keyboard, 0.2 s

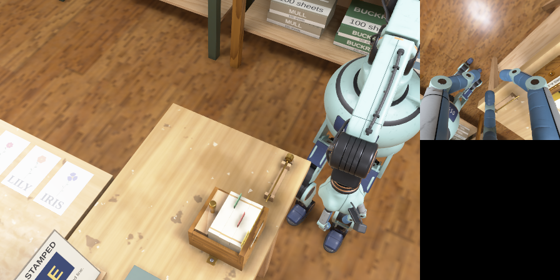R 291 981 482, 7 100 -3, -96 7 27, 37, tips 0 -27 146, 23 13 147, -23 13 146. Base. Camera 1143, 0 81 58, 100 0 0

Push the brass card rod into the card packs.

> a8 f14 w35 q10 l1 x1
